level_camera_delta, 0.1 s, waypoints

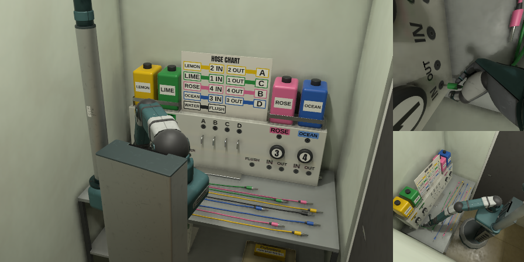R -303 1002 1741, -43 14 89, 20 98 -6, 12, tips 15 28 124, 15 66 125, 6 43 75. Base. Camera 1072, 0 45 89, 100 -1 0

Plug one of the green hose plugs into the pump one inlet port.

R500503500500500500494t500504500i500495500m500499500 B500500500
